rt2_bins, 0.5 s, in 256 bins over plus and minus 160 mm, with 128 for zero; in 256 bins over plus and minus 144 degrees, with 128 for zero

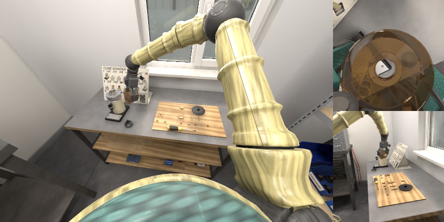R 814 52 186, -3 24 -97, -98 -20 -2, 107. Camera 129 -22 665, 69 -18 -70, -26 -97 0

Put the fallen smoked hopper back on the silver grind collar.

0 143 158 201 104 122 163 21
